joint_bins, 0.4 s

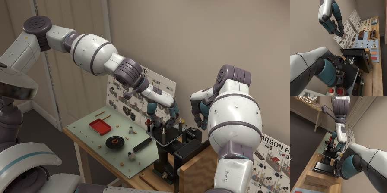R joints 122 60 -78 98 116 -78 -39, 697 -256 1135, -1 -4 -100, 20 98 -5, 0, tips 21 48 153, 25 68 155, 9 55 85. L joints 135 33 -103 115 74 -50 47, 670 -84 1059, 3 -3 -100, -71 71 -5, 22, tips 21 -37 153, 33 -79 155, 9 -79 155. Torso joints 423. Base. Camera -111 -908 1948, 53 63 -56, 75 -67 -4

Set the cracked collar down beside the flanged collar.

128 128 128 128 128 128 128 0 128 128 128 128 128 128 128 128 128 126 128 129 128 126 128 128 36 128 125 128 128 131 128 128 131 128 129 128 128 128
